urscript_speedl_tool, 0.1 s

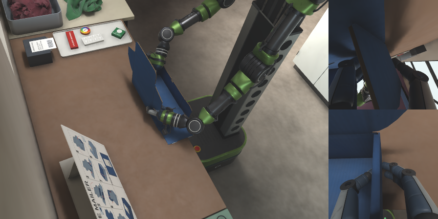R 45 1199 1047, -63 71 -30, -49 -6 87, 9, tips 0 -20 144, 12 4 146, -12 9 144. L 112 1189 844, -51 51 69, -85 -42 -32, 33, tips 0 26 146, 12 -24 147, -12 -24 147. Base. Camera 1223, 11 81 58, 99 -14 0

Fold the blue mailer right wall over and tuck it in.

speedl(in_tool([0.000, -0.003, -0.003, -0.18, 0.01, -0.15]), a=5) # right
rq_move(255) # right
set_thumb([0.000, 0.000, 0.000]) # right
set_index([0.000, -0.011, 0.004]) # right
set_middle([0.000, -0.014, 0.003]) # right
speedl(in_tool([0.000, 0.000, 0.000, 0.00, 0.00, 0.00]), a=5) # left
rq_move(178) # left
set_thumb([0.000, 0.000, 0.000]) # left
set_index([0.000, 0.000, 0.000]) # left
set_middle([0.000, 0.000, 0.000]) # left
set_base([0.000, 0.000, 0.00])
